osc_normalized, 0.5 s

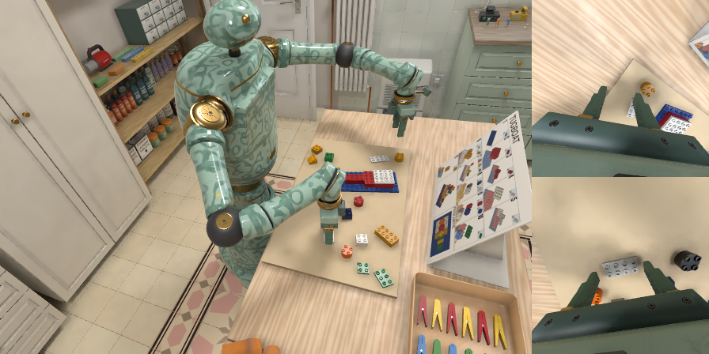R 430 -273 43, 1 0 -100, -26 97 0, 78. L 581 198 101, 0 0 -100, 37 -93 0, 47. Base. Camera 559 -859 834, -34 65 -68, 93 36 -13

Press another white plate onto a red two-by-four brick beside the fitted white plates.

[-0.001, 0.001, -0.105, 0.000, 0.000, 0.000, -0.43, 0.000, 0.000, 0.000, 0.000, 0.000, 0.000, 0.14, 0.000, 0.000, 0.000]
